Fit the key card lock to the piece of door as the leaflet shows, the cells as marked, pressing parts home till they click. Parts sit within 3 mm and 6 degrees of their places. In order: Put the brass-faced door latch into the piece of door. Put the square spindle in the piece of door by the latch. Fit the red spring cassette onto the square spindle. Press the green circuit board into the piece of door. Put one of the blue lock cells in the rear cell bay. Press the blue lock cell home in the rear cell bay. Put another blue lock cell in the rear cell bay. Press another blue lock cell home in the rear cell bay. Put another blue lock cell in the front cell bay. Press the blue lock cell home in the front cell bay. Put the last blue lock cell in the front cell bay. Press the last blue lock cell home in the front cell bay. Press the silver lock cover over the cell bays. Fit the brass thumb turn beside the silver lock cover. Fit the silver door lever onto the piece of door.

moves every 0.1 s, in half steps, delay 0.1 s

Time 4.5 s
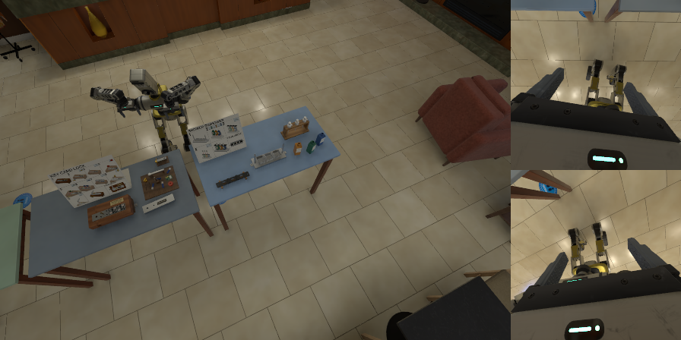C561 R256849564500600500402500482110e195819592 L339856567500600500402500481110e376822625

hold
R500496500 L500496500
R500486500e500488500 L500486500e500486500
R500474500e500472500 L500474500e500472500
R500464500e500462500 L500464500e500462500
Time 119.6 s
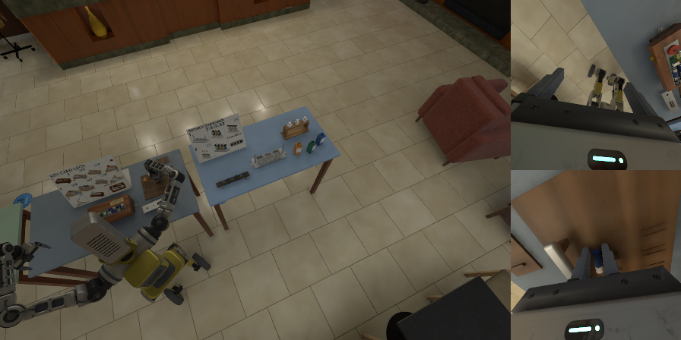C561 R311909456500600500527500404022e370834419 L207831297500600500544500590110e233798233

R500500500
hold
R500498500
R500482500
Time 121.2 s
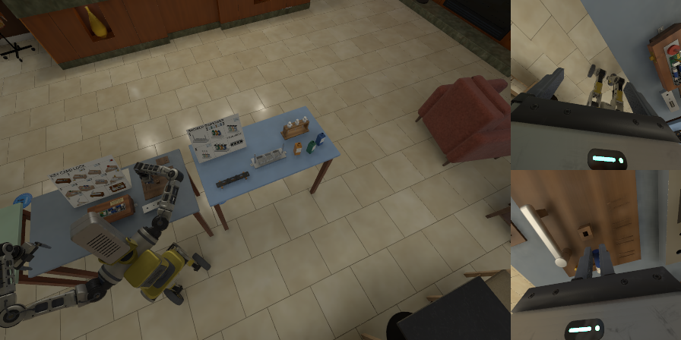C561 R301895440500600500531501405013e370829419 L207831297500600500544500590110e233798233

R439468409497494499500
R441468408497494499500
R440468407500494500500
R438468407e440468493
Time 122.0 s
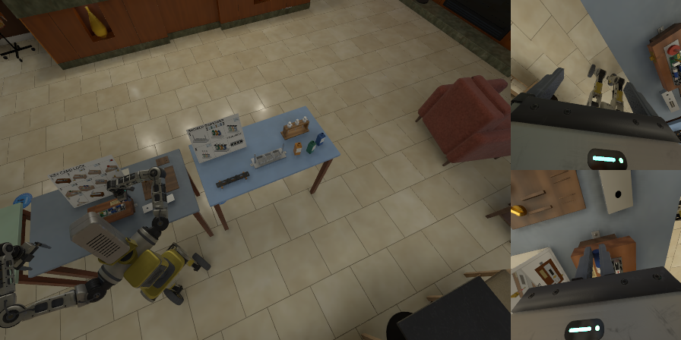C561 R273881397500600500539500408013e342816415 L207832297500600500544500590110e233798233

R461506442
R481524471498498501500
R493520492
R499508498
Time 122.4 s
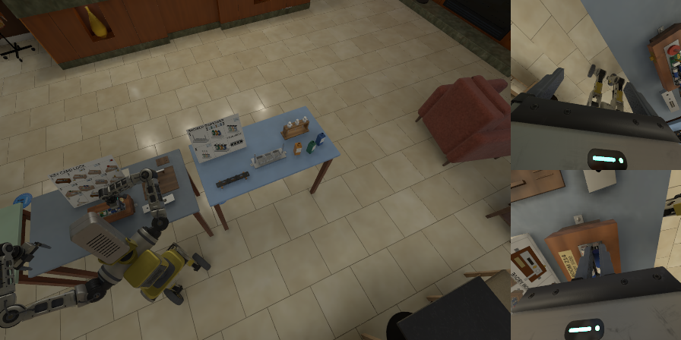C561 R268884388501600500541500409013e334816413 L207832297500600500544500590110e233798233

R500500500
hold
R501502502
R500510500
R500518500
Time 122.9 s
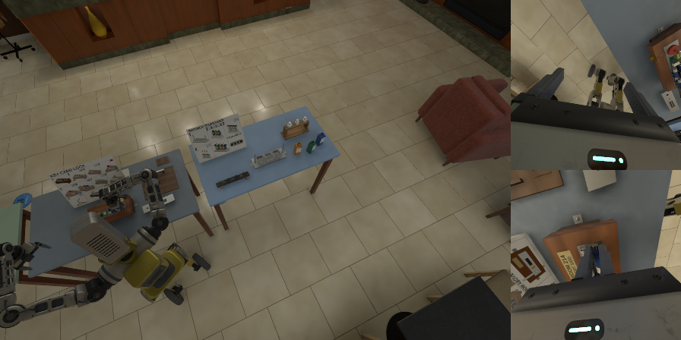C561 R267885388500600500541500409013e334817413 L207831297500600500544500590110e233798233

R498518501
R500516500
R499510498501500502500
hold
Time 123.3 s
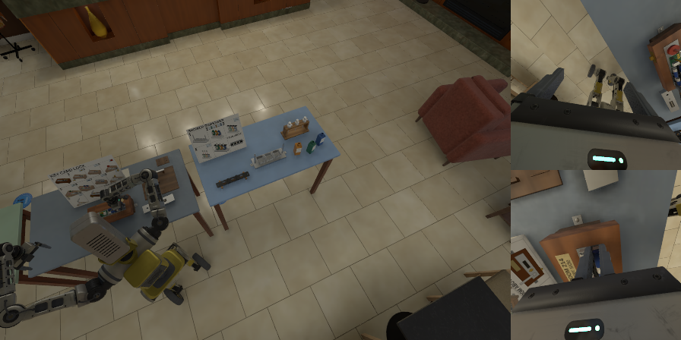C561 R267888388500600500540500409013e333819414 L207831297500600500544500590110e233798233

hold
R499502498
R500500500499500498510
R500500500499500498504
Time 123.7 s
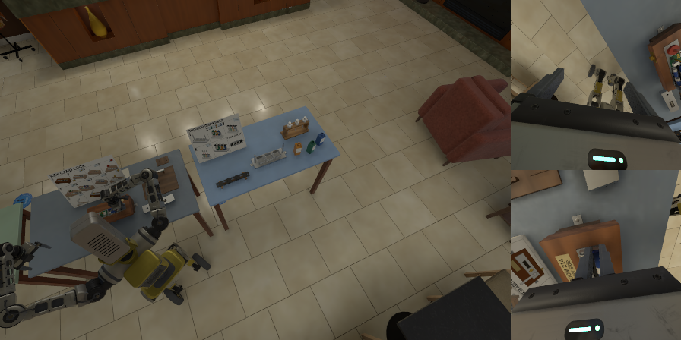C561 R267888388500600500540500408014e333818414 L207831297500600500544500590110e233798233

R497498503
R492486496
R485474493e488482489
R475478490
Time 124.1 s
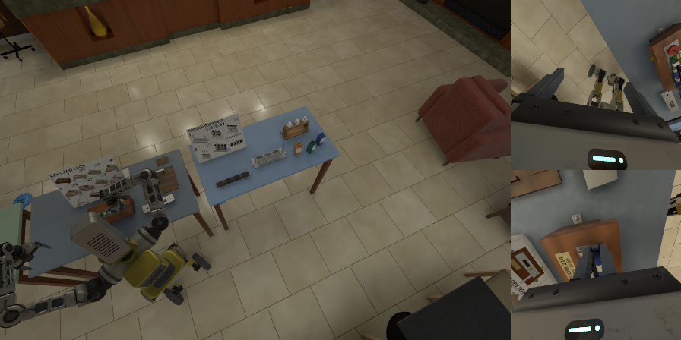C561 R266886388500600500540500408017e333818413 L207831297500600500544500590110e233798233

R470490487
R480498490
hold
hold
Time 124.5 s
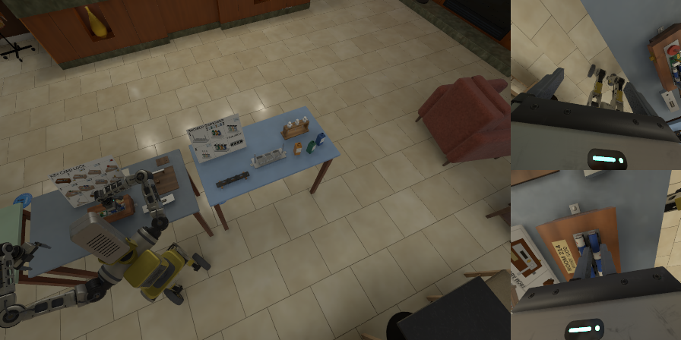C561 R262884386501600500540500408017e328816411 L207832297500600500544500590110e233798233

R500500500501498502483
hold
R500500500500500500500
hold
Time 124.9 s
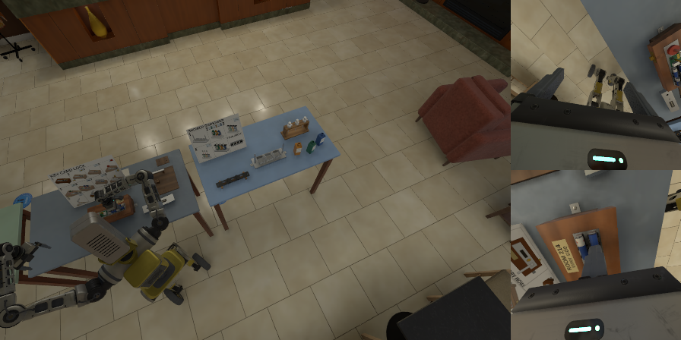C561 R262884386500600500541500409000e328816411 L207831297500600500544500590110e233798233

hold
R500508500
R500518500
R500522500
R500522500
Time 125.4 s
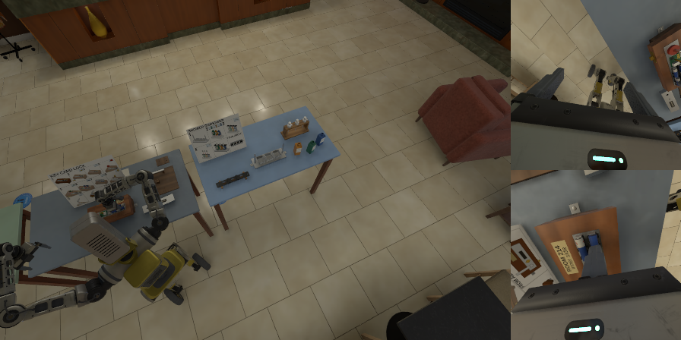C561 R262885386500600500541500409000e328817411 L207831297500600500544500590110e233798233

R500518500
hold
hold
R503490501
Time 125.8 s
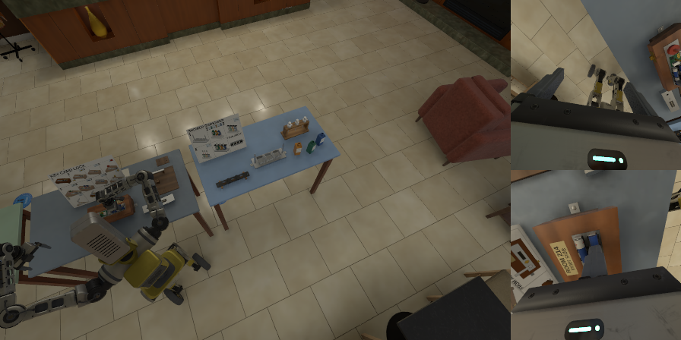C561 R261886386500600501541501409000e328817411 L208831297500600500544500590110e233798233

R507468502499500498512
R536468511
R572490519500498500514
R595514528
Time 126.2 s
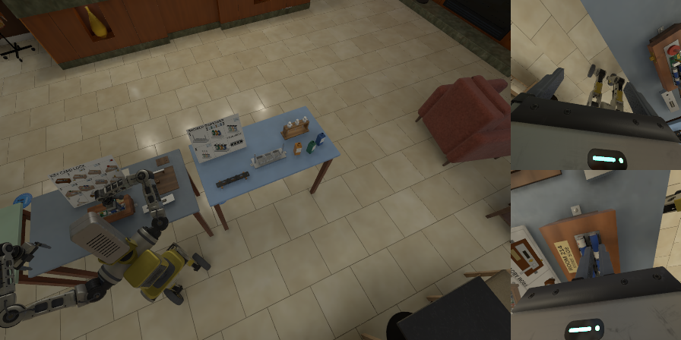C561 R265882387500600501541500409012e331816412 L207832297500600500544500590110e233798233

R602526530500498500515e602514526
R604532532e606518518
R604532532499498498514
R604532532499498498500
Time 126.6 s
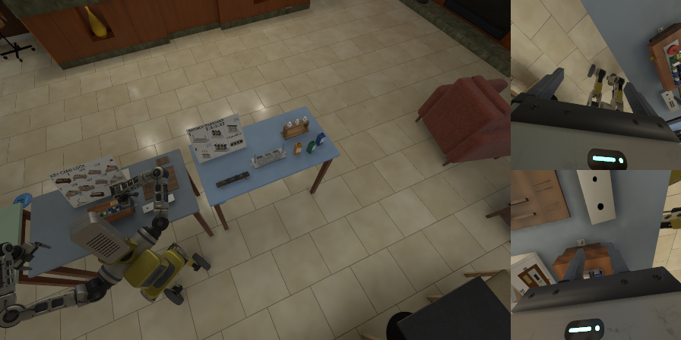C561 R289888394500600501542501409054e359821418 L207831297500600500544500590110e233798233

R603532530499498498514
R601530528500498500500
R594530527500498500503
R566532519499498498500
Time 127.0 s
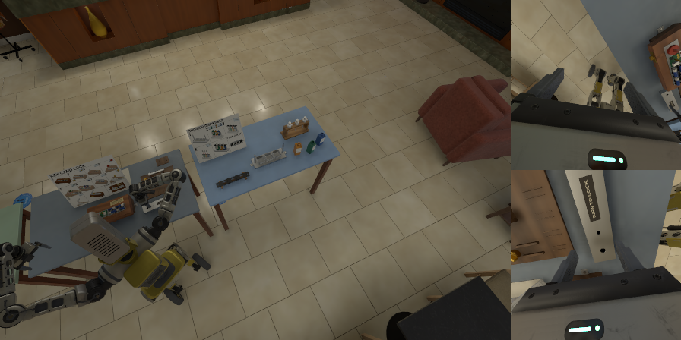C561 R309894400500600500544500410070e379829417 L207831297500600500544500590110e233798233

R536532511
R512520504
hold
hold
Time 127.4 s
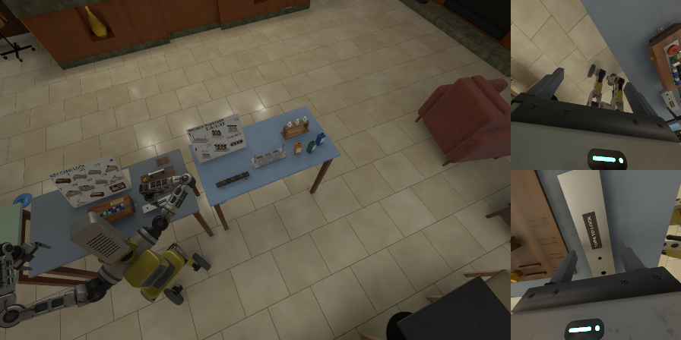C561 R318899403500600500544500410072e389836413 L207832297500600500544500590110e233798233

hold
R499524498
R499548498
R499550498
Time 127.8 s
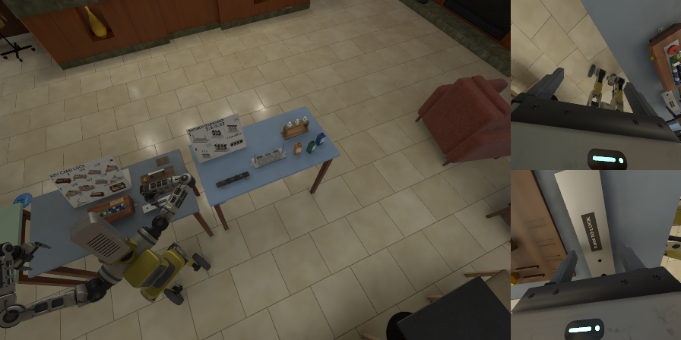C561 R318903403501600500544499410072e389836413 L207831297500600500544500590110e233798233

R500538500
R500522500
hold
hold
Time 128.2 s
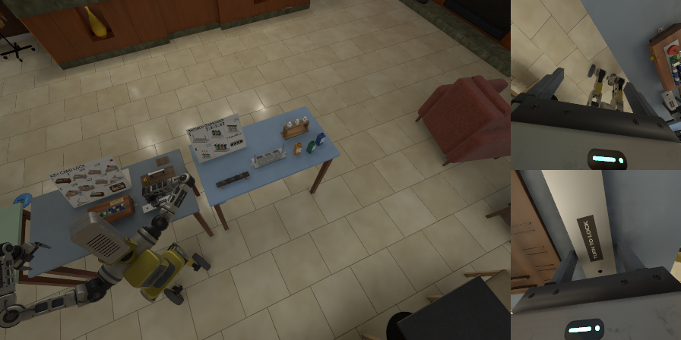C561 R318910403501600500544500410072e387837414 L207831297500600500544500590110e233798233

R500498500501500502460
R500498500501500502460
R500500500500500500460
R498500501500500500490
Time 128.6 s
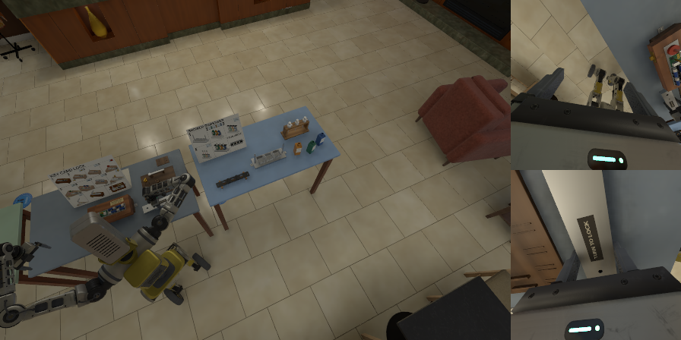C561 R318910403500600500544500410058e387837414 L207831297500600500544500590110e233798233

R498496501500500500490
R500480500500500500490
R500462500
R500458500
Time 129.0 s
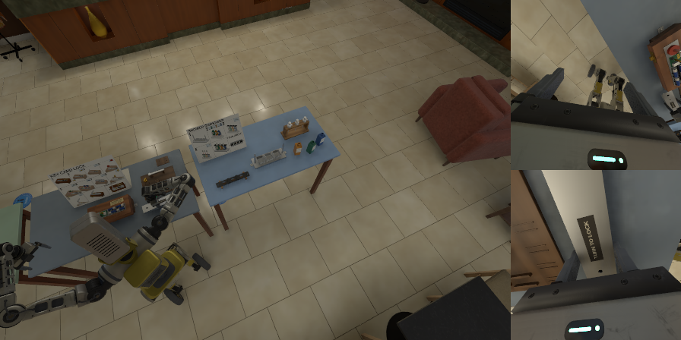C561 R318907403500600500544500410058e387837414 L207831297500600500544500590110e233798233

R499464498
R499478498
R500492500
hold
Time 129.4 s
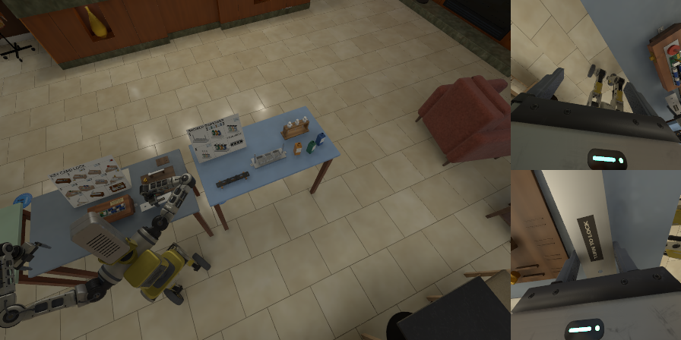C561 R318901402500600500544500410058e389836413 L207831297500600500544500590110e233798233

hold
R483478495
R463454490
R442430486
R430418480500502500500
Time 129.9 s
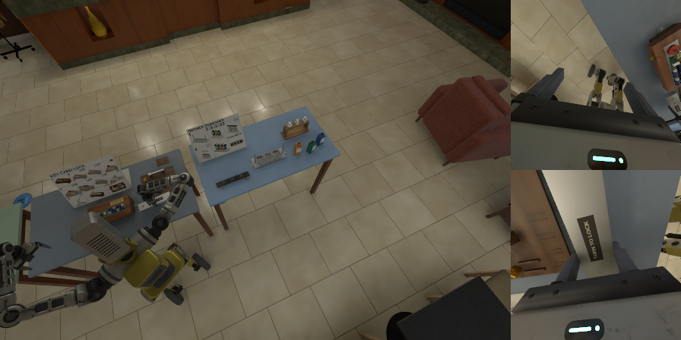C561 R314896401500600500544500410058e385833415 L207831297500600500544500590110e233798233

R416420476
R406432473500502500500e396440506
R395452471e389444498
R388470469501504502500e385458491
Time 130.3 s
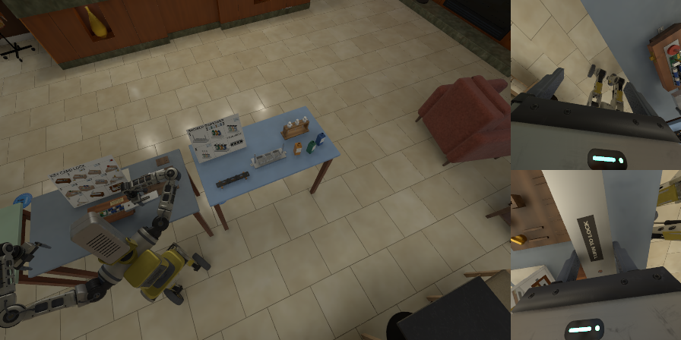C561 R297880397501600500543500410058e365822418 L207831297500600500544500590110e233798233

R385484468e382474484
R385492468499502503500e385482474
R383494469499502503500
R384496471500504500500
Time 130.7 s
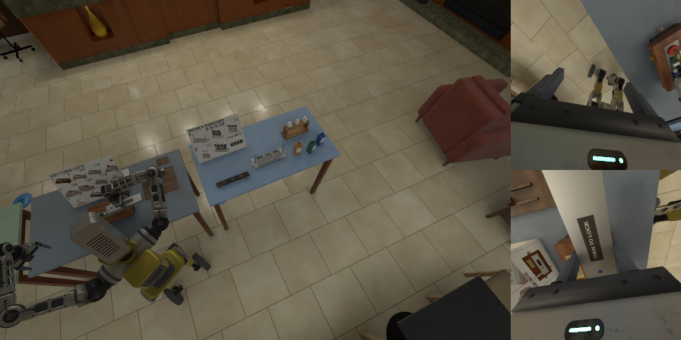C561 R272875389500600500541500409058e339815414 L207832297500600500544500590110e233798233

R386496470
R393498472501502502500
R423508480
R456518490501502502500
